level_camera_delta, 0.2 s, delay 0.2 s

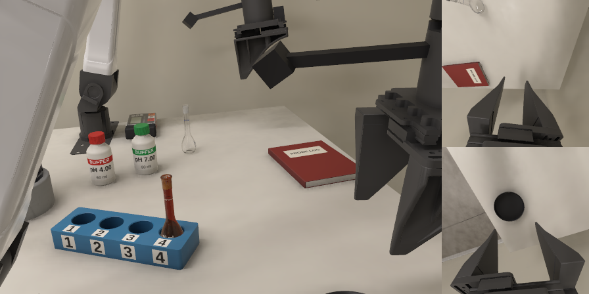R 117 175 297, -4 100 3, -3 -3 100, 75. L 37 170 851, 11 99 -9, 9 8 99, 40. Camera 1114, -2 36 93, 100 5 0

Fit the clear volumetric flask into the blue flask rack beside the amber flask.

L458494463496525484500
